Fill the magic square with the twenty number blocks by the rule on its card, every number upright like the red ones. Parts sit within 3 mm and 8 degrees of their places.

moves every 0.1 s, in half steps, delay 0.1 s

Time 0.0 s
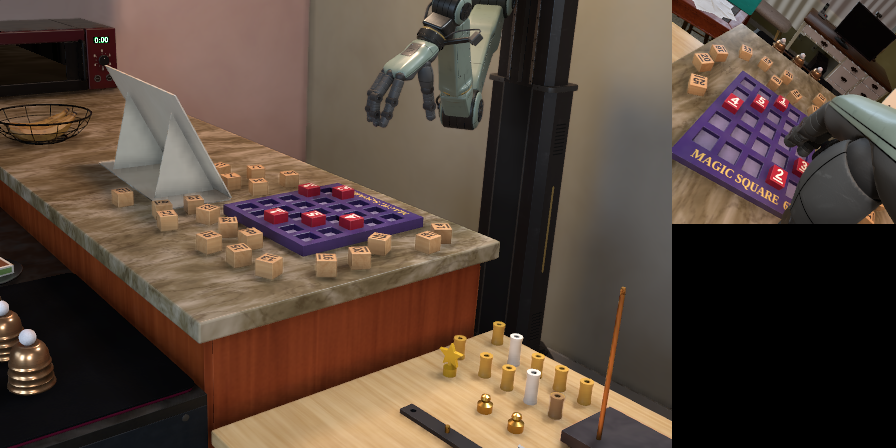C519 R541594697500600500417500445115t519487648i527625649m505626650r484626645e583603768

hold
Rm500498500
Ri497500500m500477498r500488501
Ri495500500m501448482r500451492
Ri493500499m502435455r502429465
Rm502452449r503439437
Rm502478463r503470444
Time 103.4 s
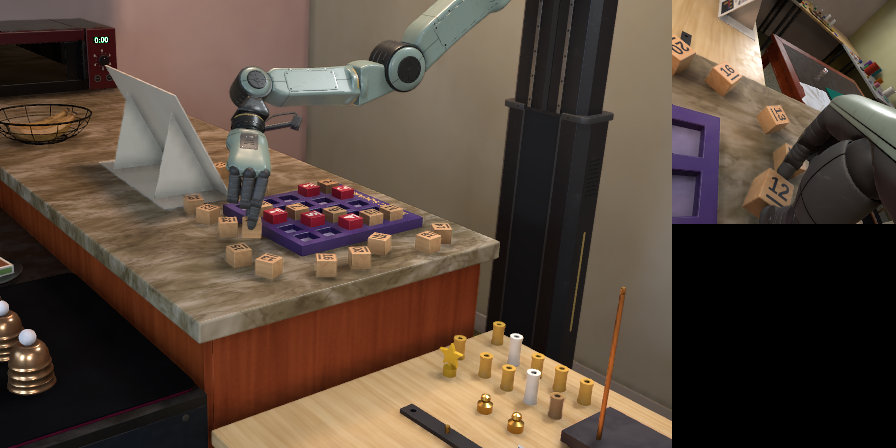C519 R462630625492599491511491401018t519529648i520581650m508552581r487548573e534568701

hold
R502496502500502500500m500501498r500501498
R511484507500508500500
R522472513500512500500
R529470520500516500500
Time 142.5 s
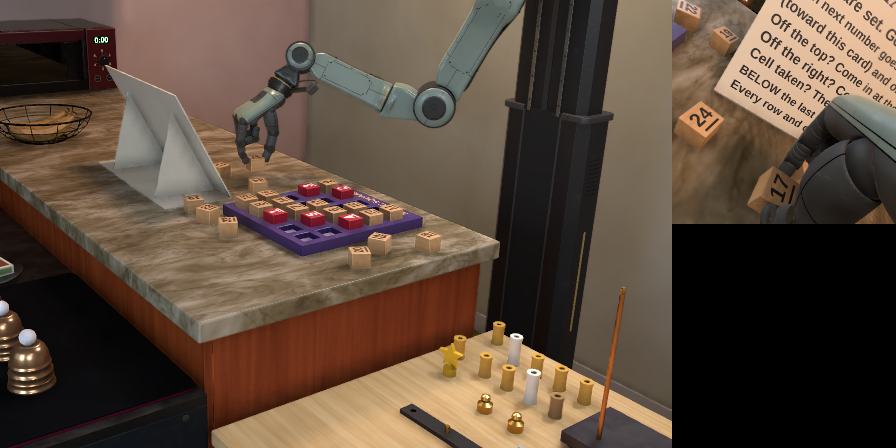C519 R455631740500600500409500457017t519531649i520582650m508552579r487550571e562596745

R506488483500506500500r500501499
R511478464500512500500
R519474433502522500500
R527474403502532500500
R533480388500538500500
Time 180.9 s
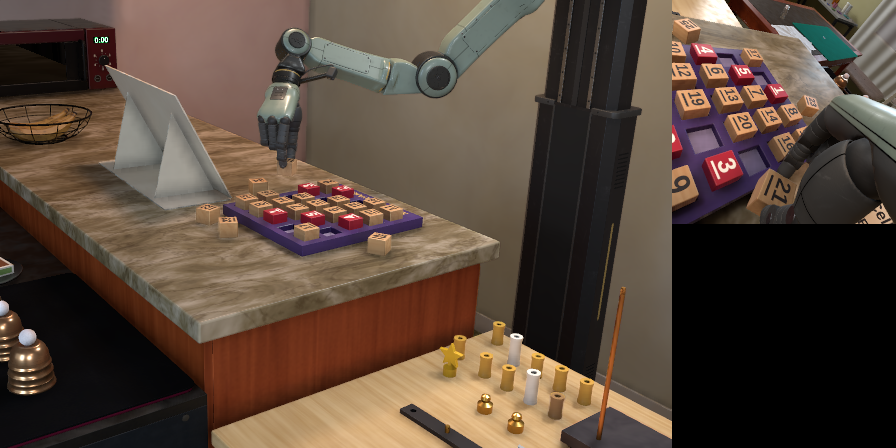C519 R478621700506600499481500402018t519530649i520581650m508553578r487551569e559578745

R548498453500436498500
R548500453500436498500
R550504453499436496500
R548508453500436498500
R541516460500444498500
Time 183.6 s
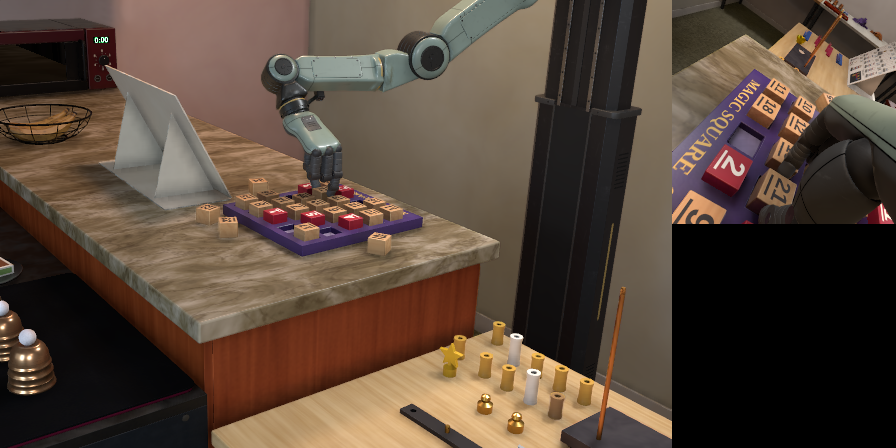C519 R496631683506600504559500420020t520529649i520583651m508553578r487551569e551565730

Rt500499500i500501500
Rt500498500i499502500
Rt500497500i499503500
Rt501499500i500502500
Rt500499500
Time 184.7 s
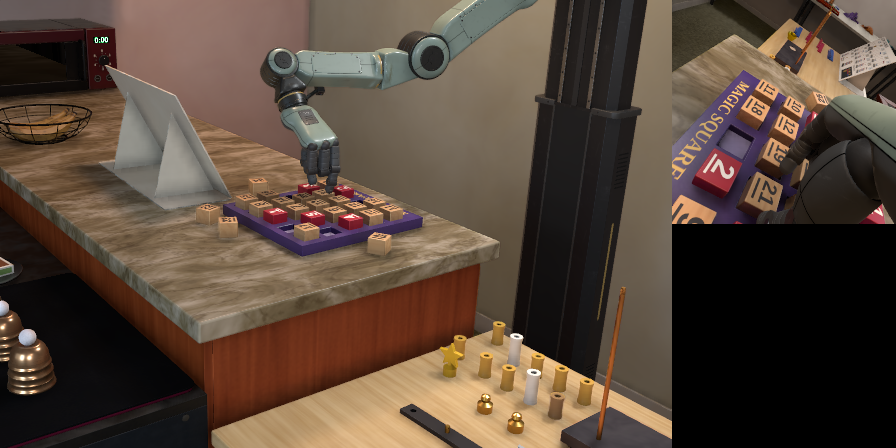C519 R493627682505600502551499414027t520524649i520589651m508552585r487549576e551566732

R437482483493548507500m500500503r500500503
R435484481493548511500
R441484480493546511500
R456486486495536509500
R473490492497522506500
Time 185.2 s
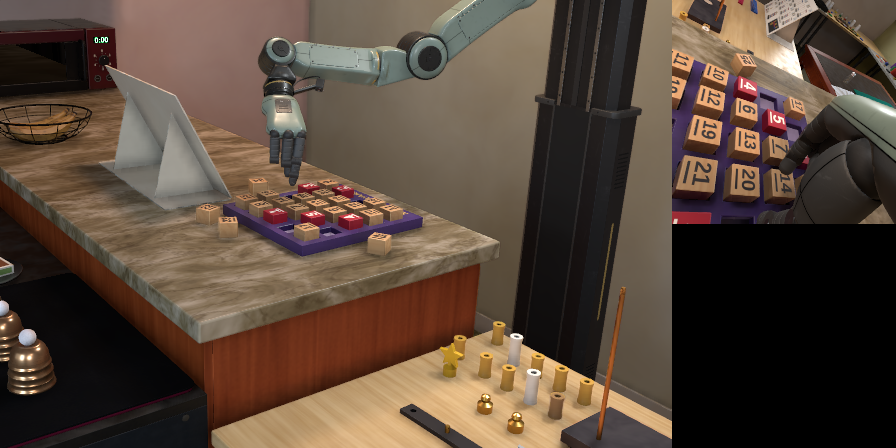C519 R477622677498600496514496401027t520524649i520588650m508552589r487549579e551566733

R487496496499510504500
hold
hold
hold
B504500500
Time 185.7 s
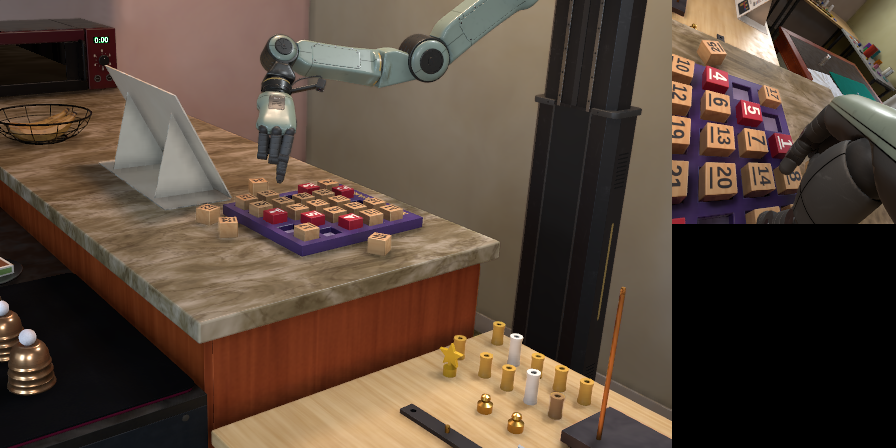C519 R473621676495600495504496400027t520524649i520588650m508552589r487549580e552568734

B516500500
R498500498 B529500499
B536500499
B534500499
B524500499
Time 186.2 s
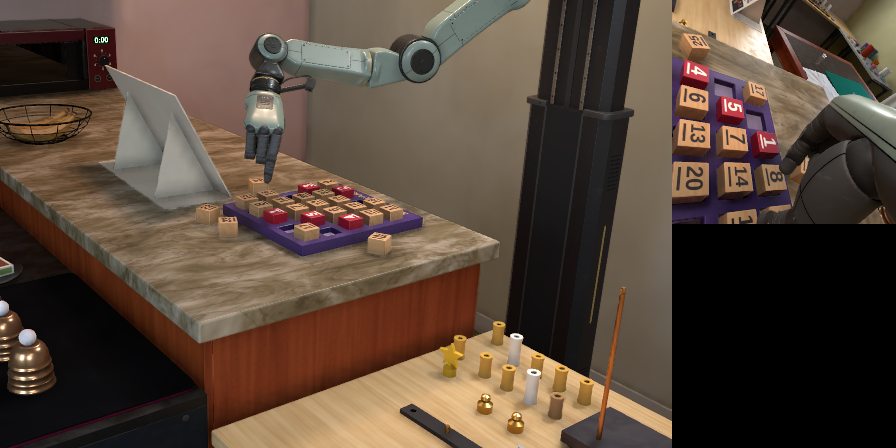C519 R463621668495600495503495400027t520524649i520588650m508552589r487549580e541568725

hold
hold
hold
hold
hold
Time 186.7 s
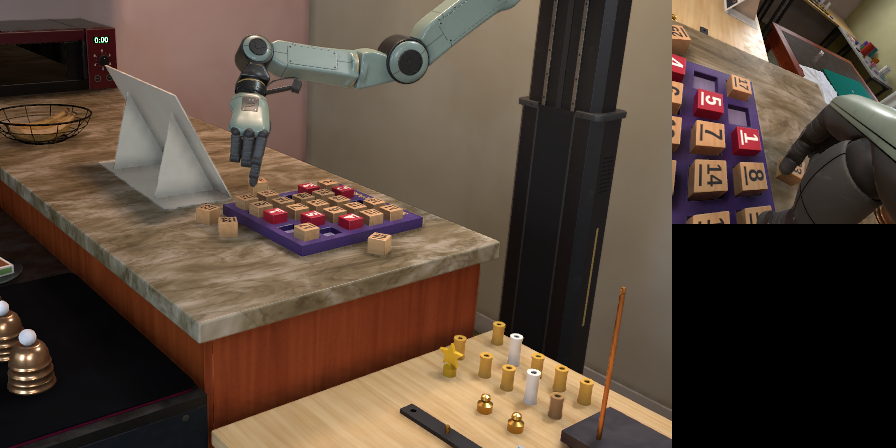C519 R461620667495600495503495400027t520524649i520588650m508552589r487549580e539568724

hold
hold
hold
hold
hold
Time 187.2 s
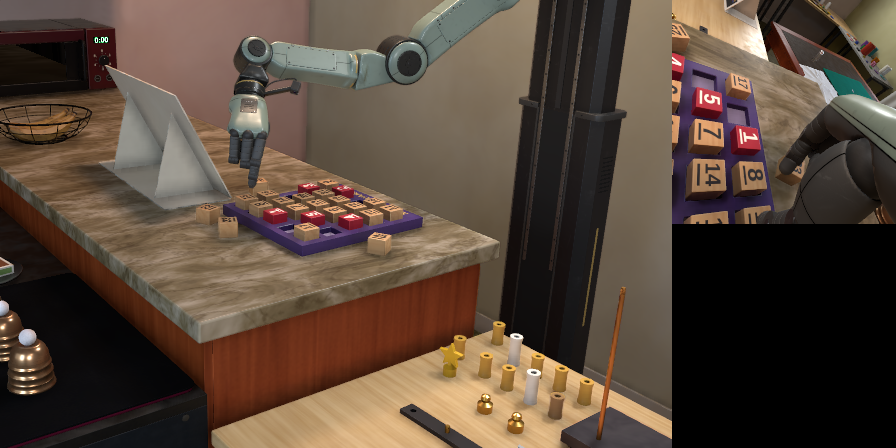C519 R460621666495600495503495400027t520524649i520588650m508552589r487549580e539568724

R485508494500508502500
R473514492499520504500
R454518486499538506500
R437522483497552510500
R428528478498556514500
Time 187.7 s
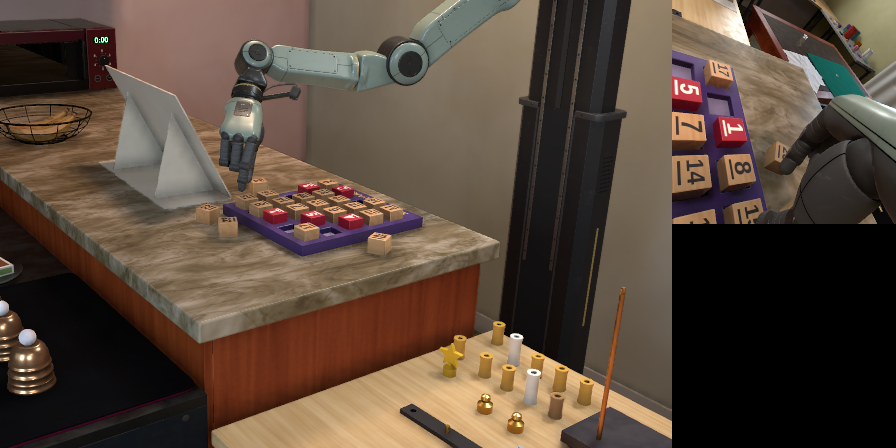C519 R452624664491600496483495402027t520524649i520588650m508552589r487549580e539568722

R428536476500556514500
R443530482502544512500
R466518487501528510500
R485508494
R498502498501504504500
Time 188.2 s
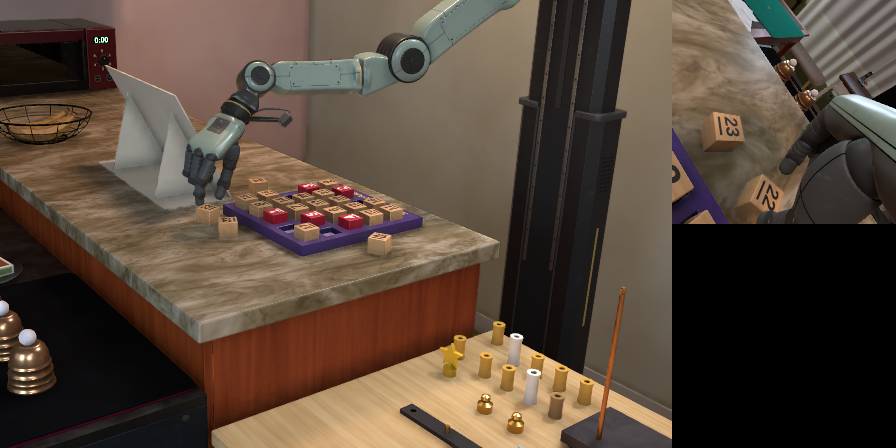C519 R437631659482598502447492415027t520524649i520588650m508552589r487549580e539565717

hold
hold
hold
hold
hold
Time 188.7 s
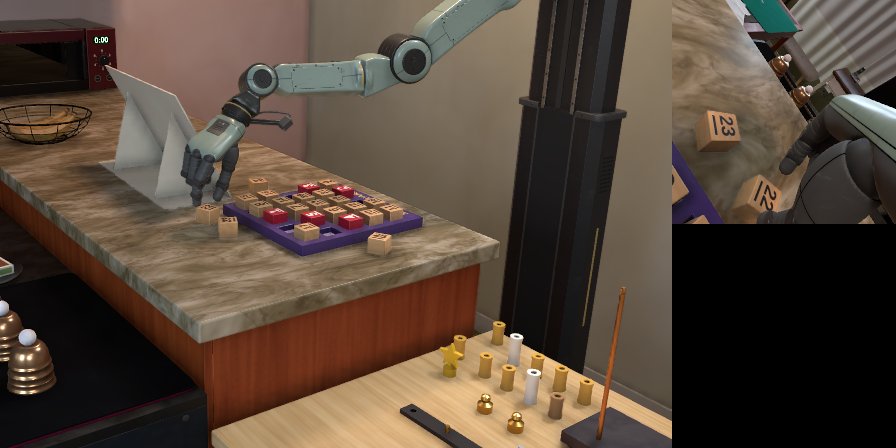C519 R437631659481598502447491416027t520524649i520588650m508552589r487549580e540566717

R500502502
hold
hold
hold
R502516500t499504500i500495500
R502530500t499505500i500493500
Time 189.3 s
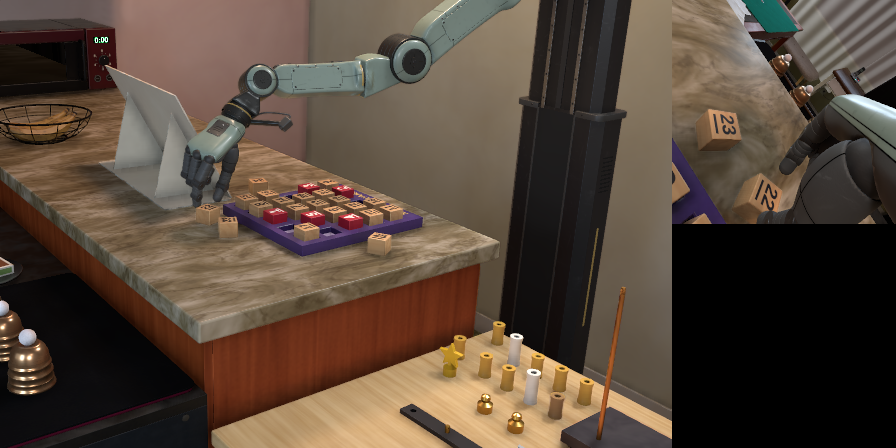C519 R437632660481598502447491416027t520524649i520588651m508552589r487549580e539566717

R502524500i500493500
R500510500t500505500i501493500
Rt500501500
R500502500t501503499i501495498r500500499
Rt501506499i501492498m500500496r500500496
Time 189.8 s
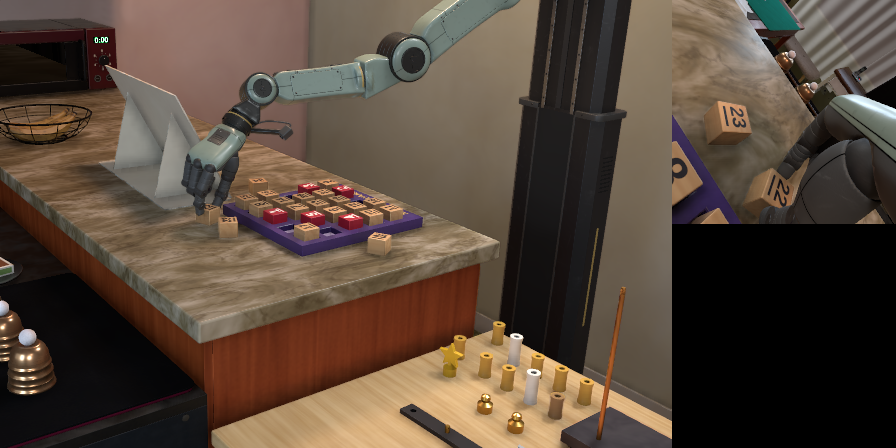C519 R437636660481598502447491416019t519528649i520581651m508552589r487549580e539565717

hold
R500494500t501508499r500500496
R500486500t501507499m500500496r500500497
R500472500m500500496r500500497
R500464500m500500496r500500497
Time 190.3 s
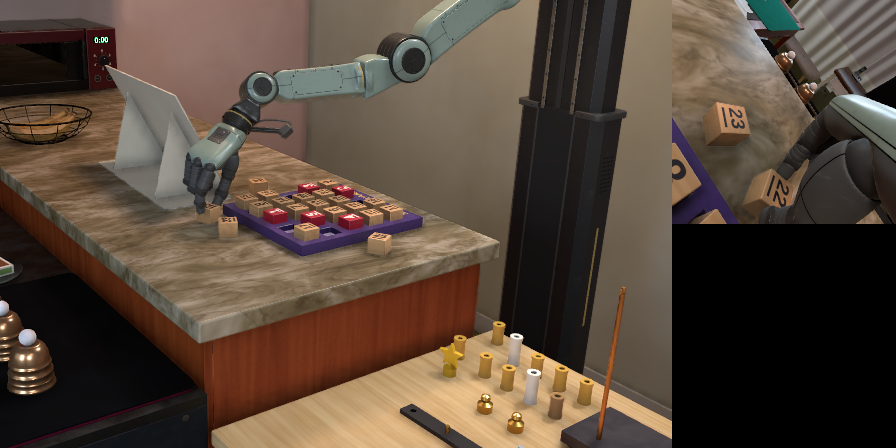C519 R437635660481598502447491416018t519529649i521580650m508552585r487549575e539565717

R500474500m500500496r500501497
hold
hold
R500500500m500501498r500501498
hold
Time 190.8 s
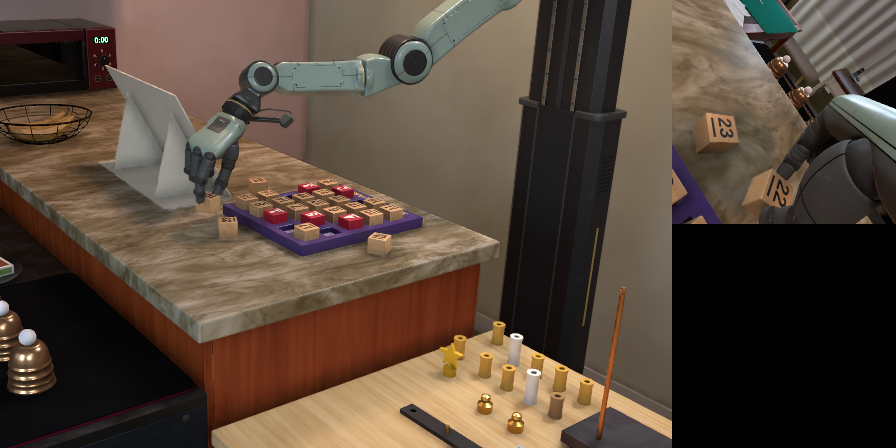C519 R437630660481598502447491416018t519529649i521580650m509552579r487550571e540567718

R502496502500498500500
R511480507500490500500
R524462515500480500500
R545456530500464500500
R563458544500448498500
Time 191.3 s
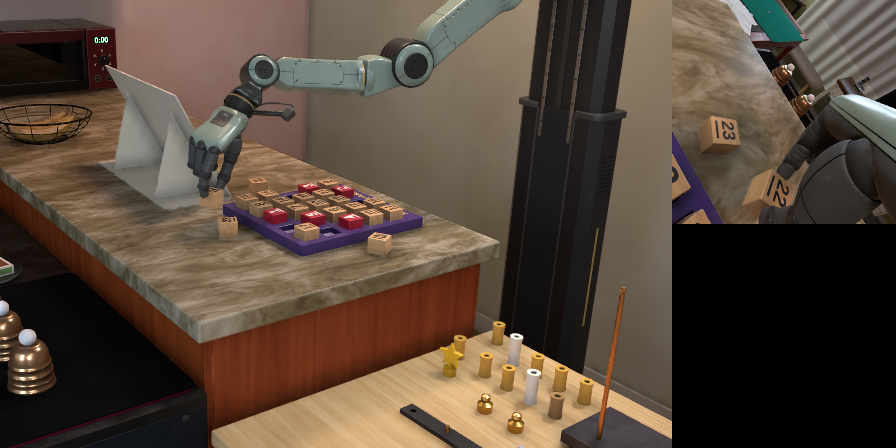C519 R440626661480598501454491412019t520529649i521580650m508553578r487550569e541569719

R571474549500440498500
R574490550500436500500
R576504550502434498500
R576506550502434498500
R576506552502436498500
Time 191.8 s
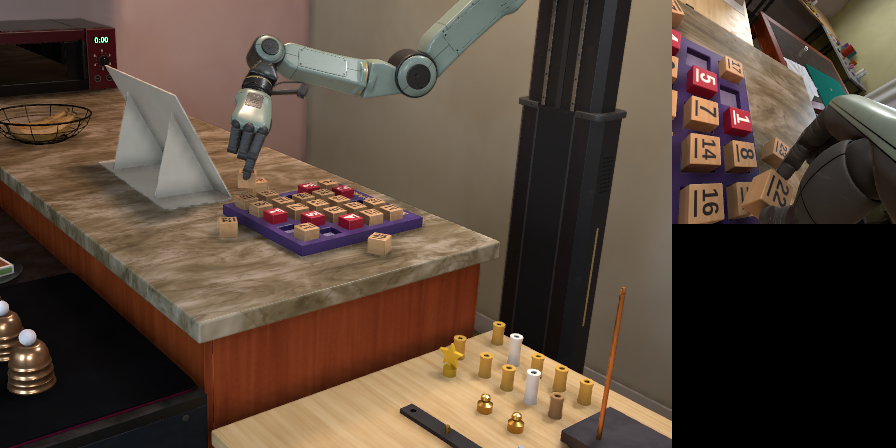C519 R459620673481598491507492401019t520529649i521580650m508553578r487550569e545576729

R574508550502438498500
R562518542502446498500
R549534531501458496500
R529540518501474496500
R511538509500488498500
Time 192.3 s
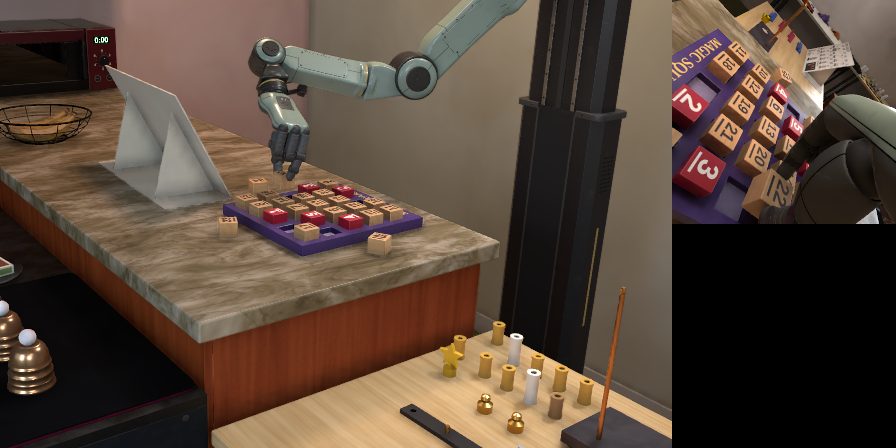C519 R477624685488598483555493417019t520529649i521580650m508553578r487550569e546578733

R505522503
hold
hold
hold
hold
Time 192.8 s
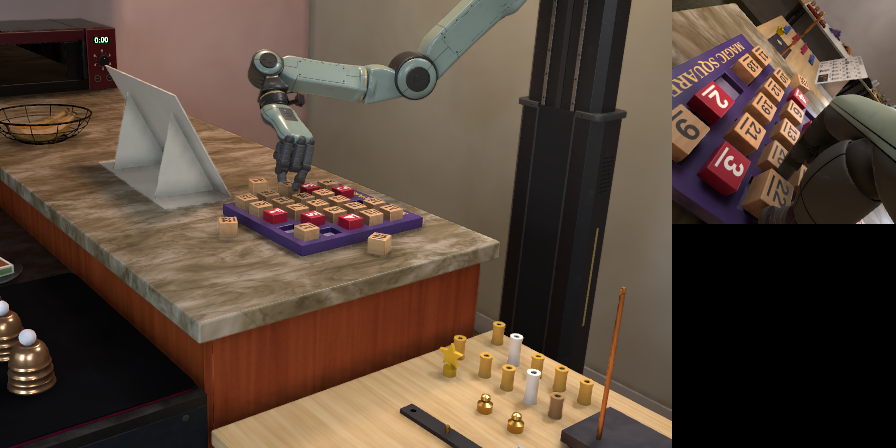C519 R478629686489598482559492420019t520529649i521580650m508553578r487550569e546578734

hold
hold
R500498500
hold
hold
hold
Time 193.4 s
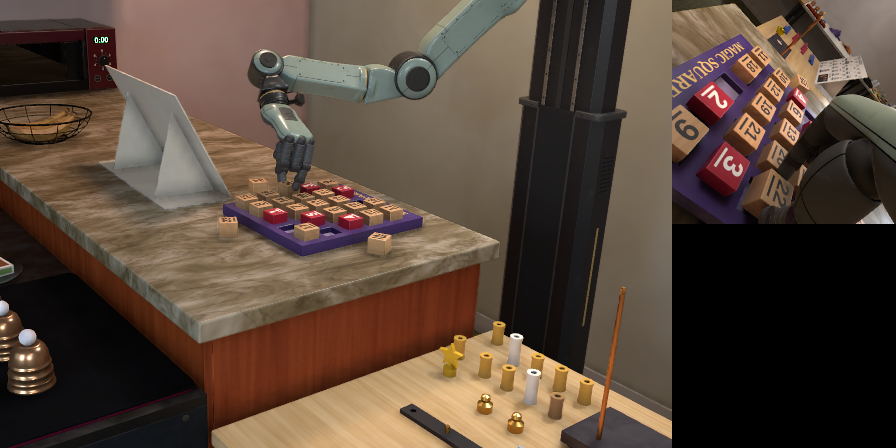C519 R478629686489598483559492420019t520529649i521580650m508553578r487550569e546578733

R498508500
R498516500502500500500
R500514500
R500506500
hold
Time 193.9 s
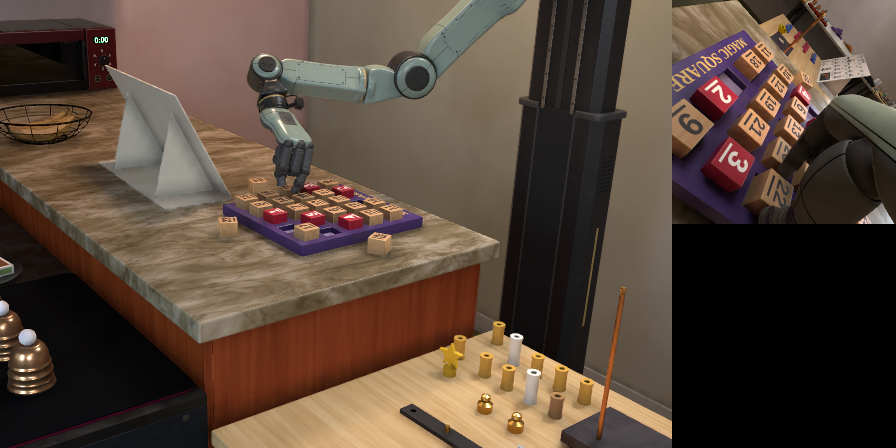C519 R478632686490598483559493420019t520529649i521580650m508553578r487550569e546577733

R500500500
hold
hold
R500502500t501504499i500497499
Rt499500500i500499500
Rt500499500i500501500
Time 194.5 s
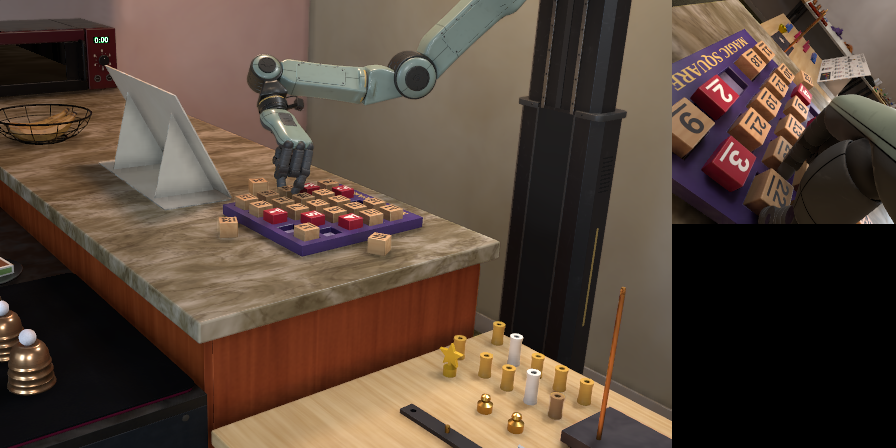C519 R478632686490598483559493420019t520528649i520580650m508553578r487550569e546577733

R498500502t500499500
R499500504t500499500i500501500
R497498505t500499500i500501500
R497494505t500495500i499505500m500500501r500500501
R496486503t500496500i499508499m500499506r500499505
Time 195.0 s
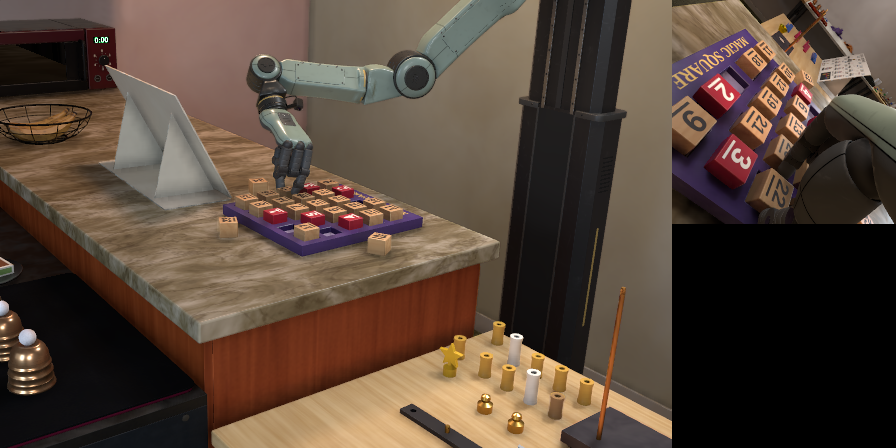C519 R477632687490598483559493420022t519527649i520582651m508553578r487550569e545577734

R495474493498502502500t500498500i499506499m500500507r500499507
R489466479499506504500t500501500i500502500m499500507r500498507
R475476453499514506500m499500506r500499506
R460490429497520510500m500500503
R451500412496526515500m500500503
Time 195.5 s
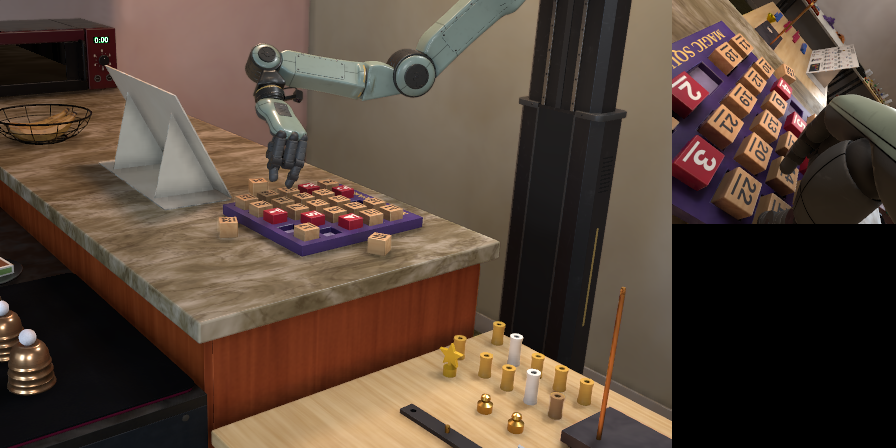C519 R471626677483597483552494415027t519525649i520588650m508552587r487548579e544575730

R446502405496528517500m500500502
R446500403496528517500
R446500403497528519500
R448506404499528518500
R451512410498526516500
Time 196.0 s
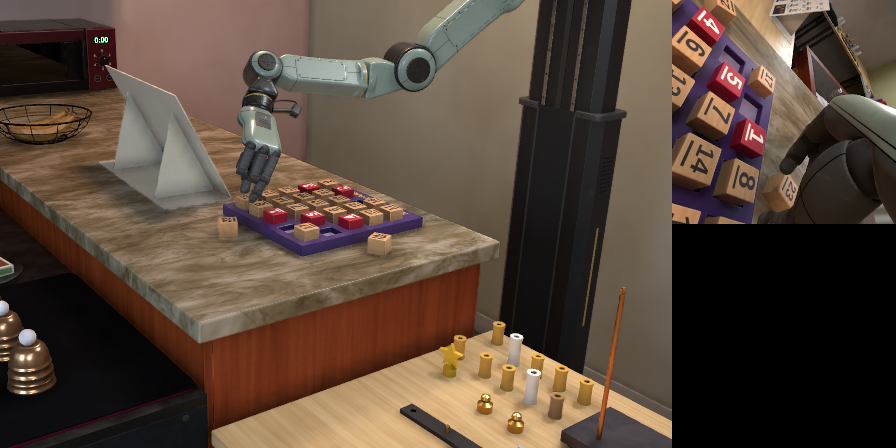C519 R456627652466593489528499404026t519525649i520588650m508552589r487548579e542569718

R462522433500520512500
R476526459499512510500
R489516481
hold
R500502502
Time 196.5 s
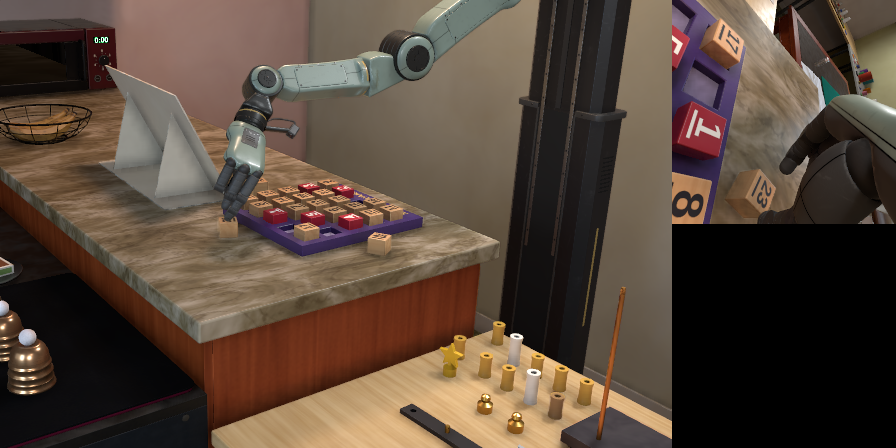C519 R450631641459591492518500402026t519525649i520588650m508552589r487548579e540563711

hold
hold
hold
hold
R500518500t500504500i500495500
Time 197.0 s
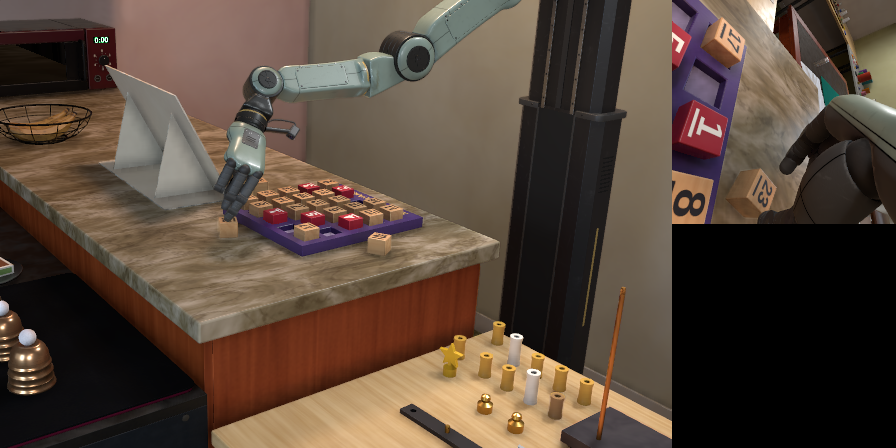C519 R450631641458591492519500402026t519525649i520588650m508552589r487548579e540564711

R502536500t500506500i500494500
R502528500i500494500
R498510498t500505500i501493500
R498502500t500500499i500496500
Rt500503499i500495499
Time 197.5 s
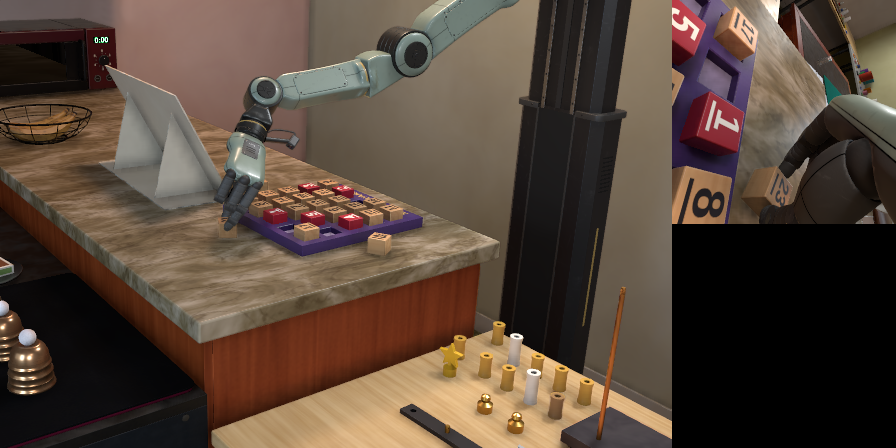C519 R450636641458591492519500402018t519530649i520582651m508552589r487548579e539561710

Rt501507498i501493498m500500496r500500497
Rr500500496
R500494500t501508499
R502486500m500500496r500500497
R500472500m500500496r500500497
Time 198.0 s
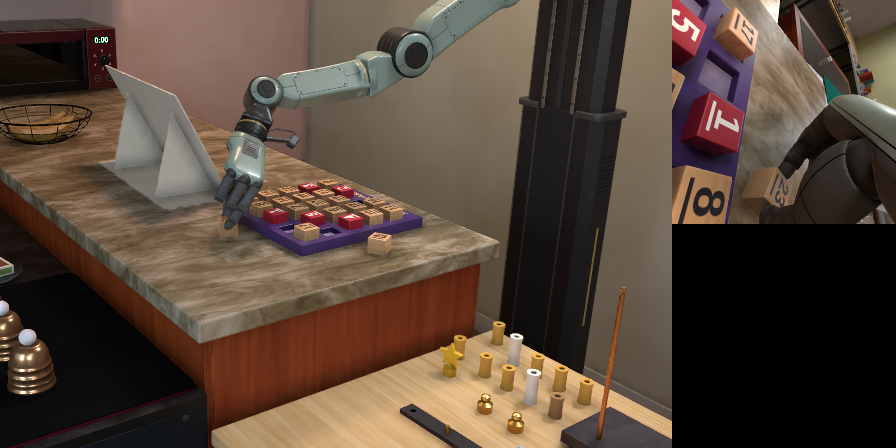C519 R450635641459591492519500402017t520530648i521581650m508552585r487548575e539562711

R500462500i500493499r500500497
R500474500m500500496r500501497
hold
R500500500m500501497r500501498
hold
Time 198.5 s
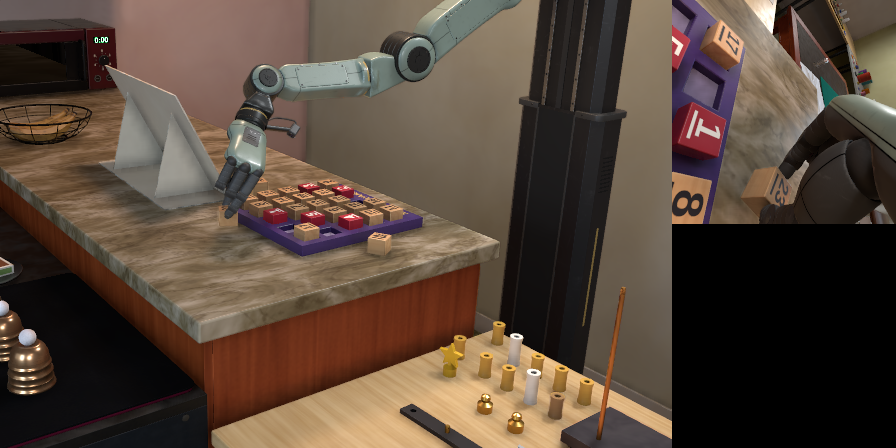C519 R450630641458591492519500402017t520530649i520581651m508553579r487550571e541564711

Rr500501498
R504496499
R518480497500496500500
R536464495500490500500
R558460494500484500500
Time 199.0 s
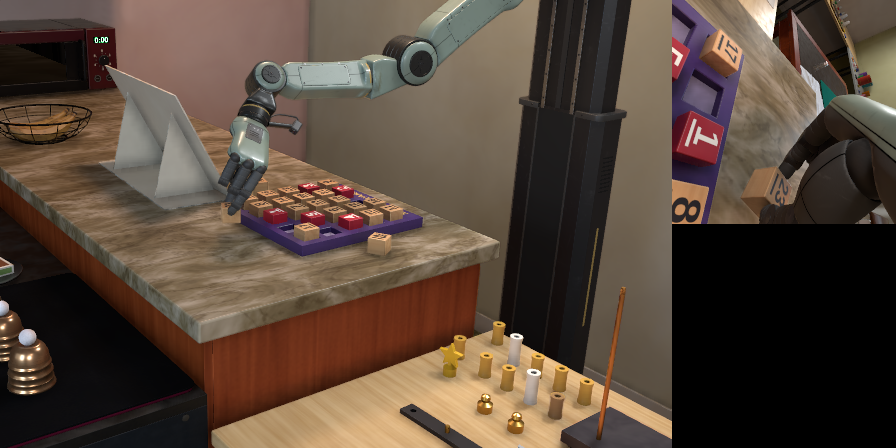C519 R454626641459591490522500402018t520530649i520581651m508553578r487550569e544568712

R576466491500480500500
R591474489500476500500
R607486485500470498500
R617500486500466498500
R621510485500466498500
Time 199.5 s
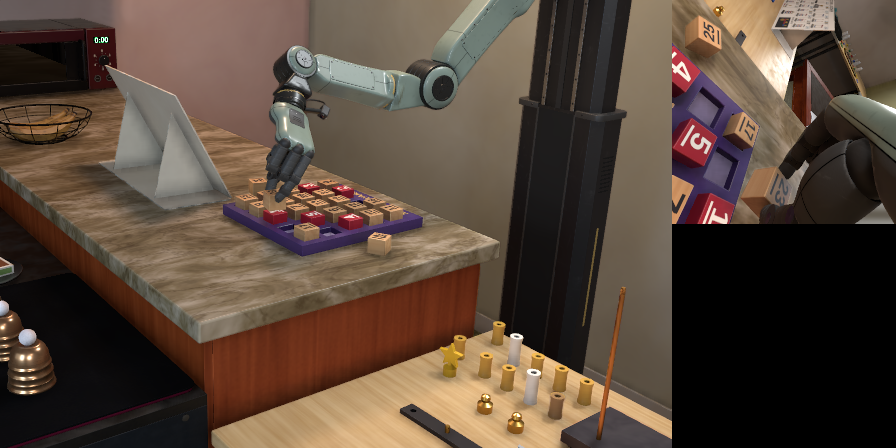C519 R480620638462590480545500411018t520530649i520581651m508553578r487550569e558582715

R611518486500468498500
R587526490500474498500
R557534492500484498500
R527538494500492498500
R508532499
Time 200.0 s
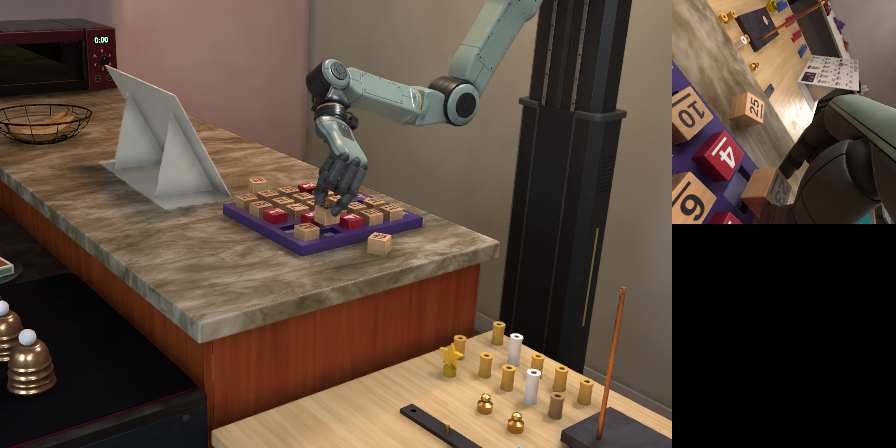C519 R500628635466590473561499421018t520530649i520581651m508553578r487551569e568589717

R500516500
hold
hold
hold
hold
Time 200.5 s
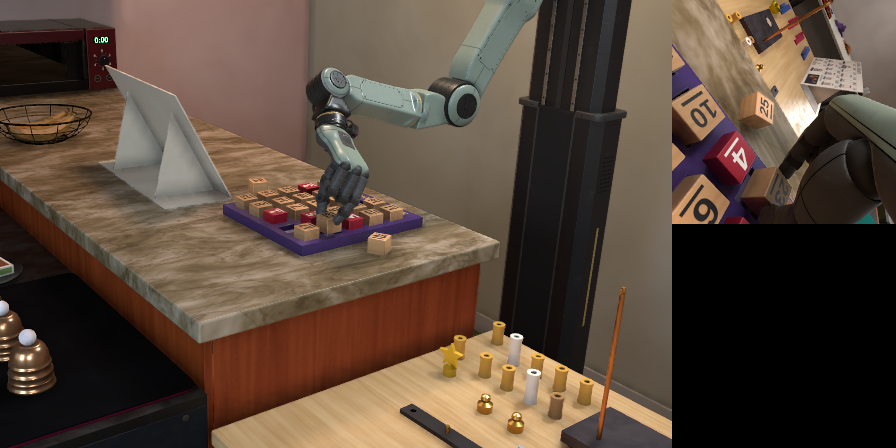C519 R500630635467590473561499421018t520530649i520581651m508553578r487551569e568589717

R502502500
R502502500502498502500
R502506502
R502510500500500500500
R500510500
R500506500
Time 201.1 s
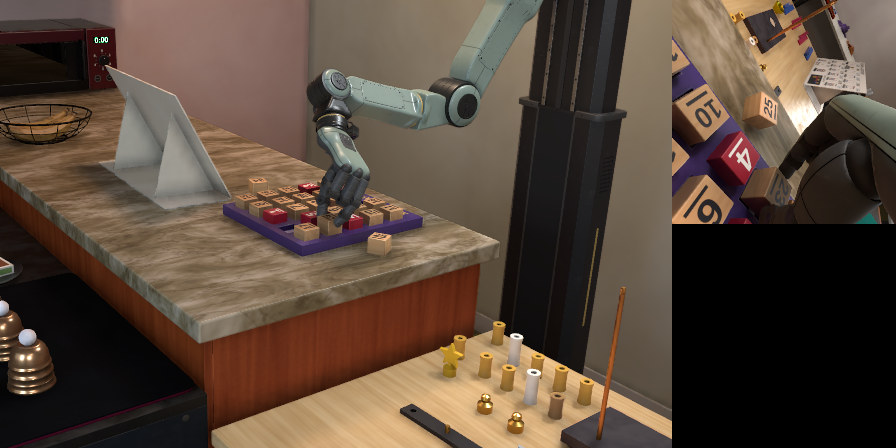C519 R501631635467590474562500421018t520530649i520581651m508553578r487551569e569590717

hold
hold
R500500500
hold
Rt500505499i501494498
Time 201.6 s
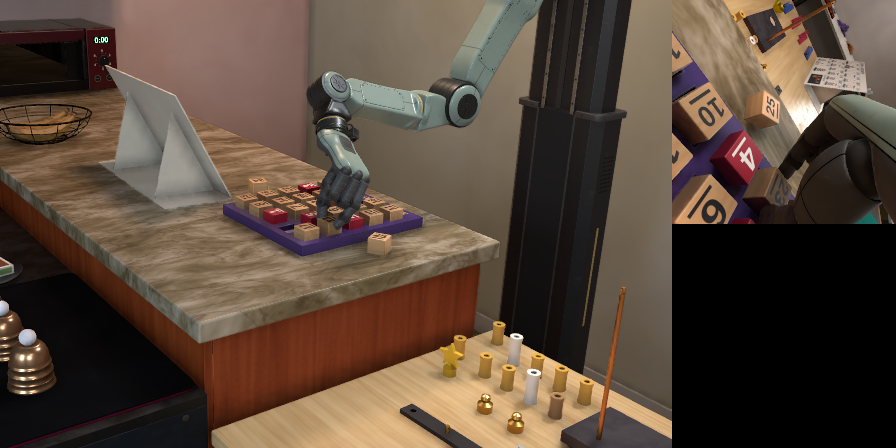C519 R501632635467590474562500421018t520530649i520581651m508553578r487551569e569590717

R500500500t500502500i500498500
R500502500t500499500i500501500
R502502500
R504500497t500499500i500501500
R503500495t500499500i500501500
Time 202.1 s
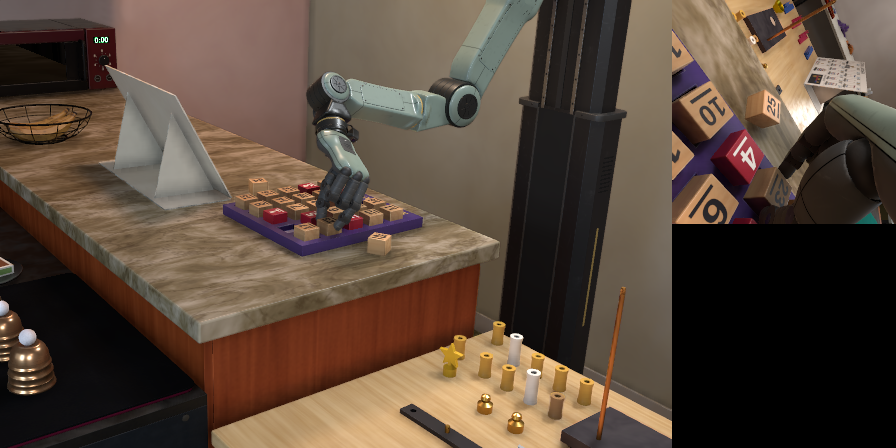C519 R501632635467590474562500421020t520529649i520582651m508553578r487551569e569590717

R503498495t500497500i499503500
R502494498t500494500i499506500m500500502r500499503
R500488502t500494500m500499507r500499506
R492476515502502498500t500497500i500502499m500500507r500499507
R480468533503504495500t500501500m500500507r500499506
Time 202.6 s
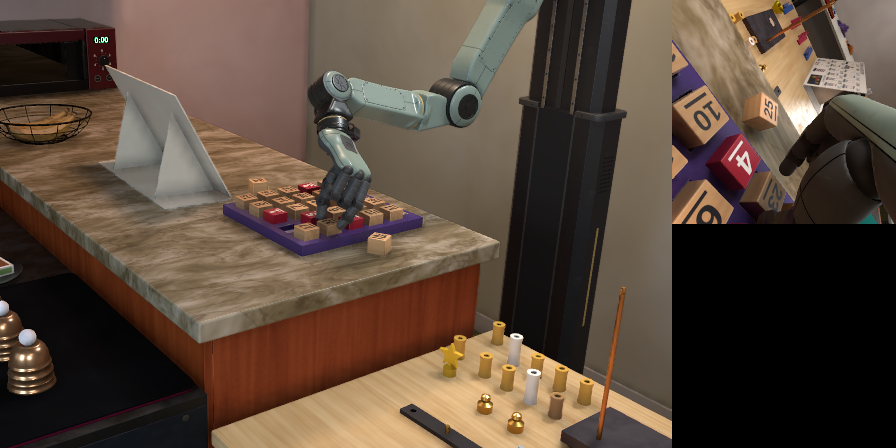C519 R501630635467591474562500421028t519523649i519588651m508553582r487549573e569590717

R464476562505506493500m500500503r500499505
R451488586507508491500m500500503
R444494601507510489500m500500502
R440498605509512489500m500500502
R440500607510512488500m500500502
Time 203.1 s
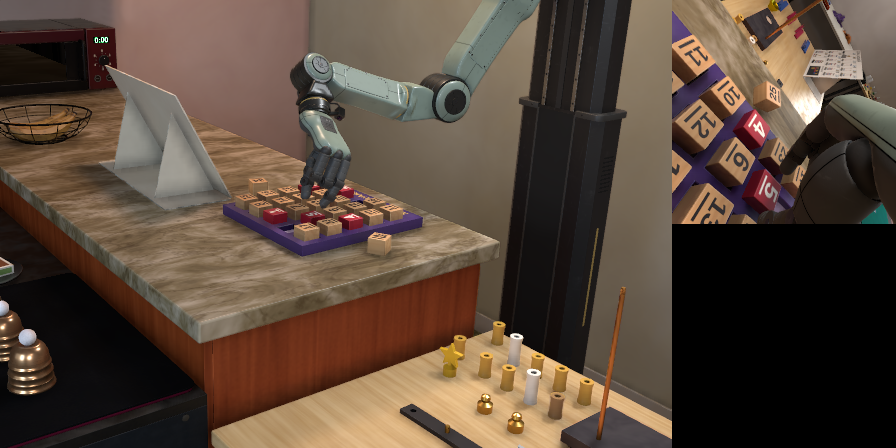C519 R489626656472594480556499417027t520524649i519588650m508553588r487548579e560587724

R440500605509510489500
R440500605508510487500
R440498607508512487500
R440498607509512489500
R440500605509512489500
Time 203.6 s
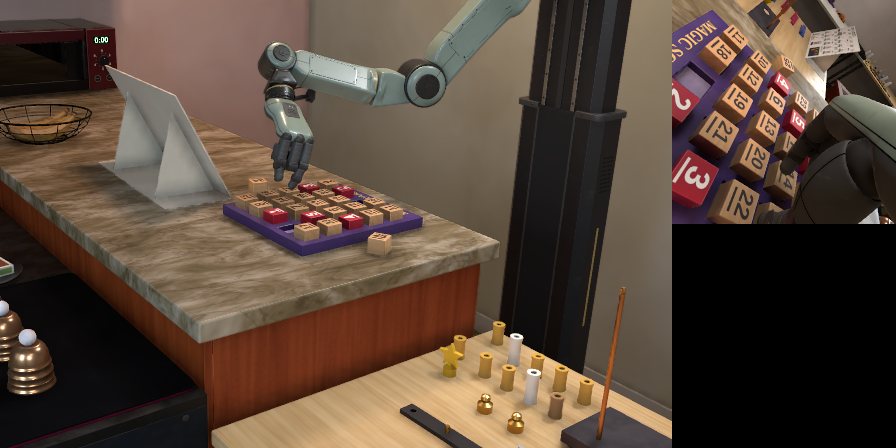C519 R473626686482598490546499411027t520524649i519588650m508552589r487548579e547579734

R442504601508512487500
R447510594507510489500
R460520572505508493500
R476526544503504495500
R491518519
